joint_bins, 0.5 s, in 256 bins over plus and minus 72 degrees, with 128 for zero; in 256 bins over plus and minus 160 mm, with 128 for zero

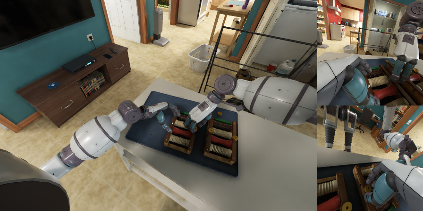R joints 96 34 -97 95 111 -66 -81, 590 -17 871, 5 -3 -100, -68 74 -5, 26, tips 22 35 153, 34 81 154, 9 81 155. L joints 20 36 -17 119 50 -49 36, 584 106 859, 1 -67 -74, -99 7 -8, 84, tips 22 -6 153, 34 -110 155, 9 -110 154. Torso joints 506. Camera 169 27 1472, 61 23 -76, 36 -93 0

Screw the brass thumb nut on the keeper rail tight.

134 107 119 117 118 82 44 55 128 128 128 128 128 128 128 128 128 128 128 128 128 128 128 128 187 129 128 127 128 128 128 128 128 128 128
